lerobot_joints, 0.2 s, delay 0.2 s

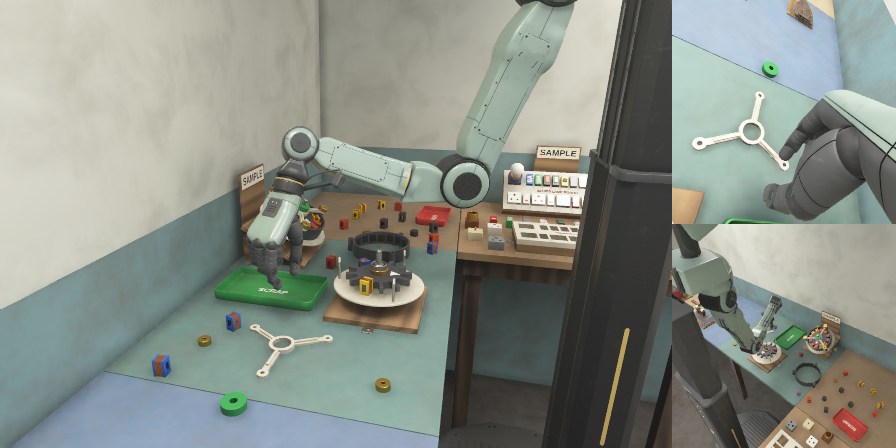R joints -17 14 95 22 -92 -50, 536 227 113, -6 -15 -99, 32 93 -17, 19, tips 19 29 149, 20 83 150, 8 52 89, -13 48 80. Torso joints 754. Base. Camera 204 1029 512, 26 -91 -32, -96 -27 0
{"j1.pos": -17.4, "j2.pos": 14.2, "j3.pos": 94.9, "j4.pos": 22.1, "j5.pos": -92.2, "j6.pos": -49.6, "grip.pos": 17, "thumb_x.pos": 19.4, "thumb_y.pos": 29.0, "thumb_z.pos": 148.5, "index_x.pos": 19.8, "index_y.pos": 82.9, "index_z.pos": 150.0, "middle_x.pos": 8.1, "middle_y.pos": 52.3, "middle_z.pos": 89.3, "ring_x.pos": -13.2, "ring_y.pos": 48.4, "ring_z.pos": 79.6, "t1.pos": 754.4, "forward.pos": 0.0, "left.pos": 0.0, "turn_left.pos": 0.0}

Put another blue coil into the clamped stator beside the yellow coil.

{"j1.pos": -18.7, "j2.pos": 26.2, "j3.pos": 74.5, "j4.pos": 21.6, "j5.pos": -83.2, "j6.pos": -51.3, "grip.pos": 17, "thumb_x.pos": 19.2, "thumb_y.pos": 28.5, "thumb_z.pos": 148.6, "index_x.pos": 19.8, "index_y.pos": 82.8, "index_z.pos": 149.2, "middle_x.pos": 7.8, "middle_y.pos": 52.7, "middle_z.pos": 88.8, "ring_x.pos": -13.3, "ring_y.pos": 48.4, "ring_z.pos": 79.6, "t1.pos": 754.4, "forward.pos": 0.0, "left.pos": 0.0, "turn_left.pos": 0.0}
